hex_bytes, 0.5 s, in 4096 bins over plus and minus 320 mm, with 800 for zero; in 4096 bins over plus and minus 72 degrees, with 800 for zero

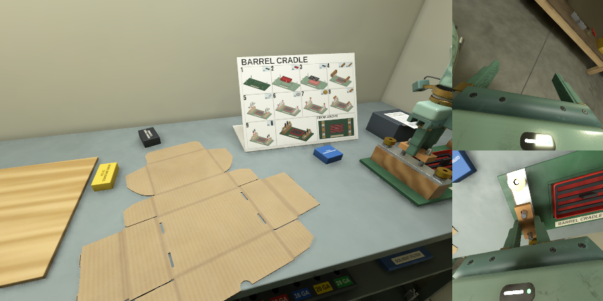R 478 286 423, 0 100 0, 98 0 22, 27. L -285 854 -418, 29 51 -81, -82 -31 -48, 110. Base. Head -14 34. Camera 1237, 0 56 83, 100 0 0

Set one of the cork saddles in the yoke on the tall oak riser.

7FE802850800800800FF6800800800800800800000800800800800800
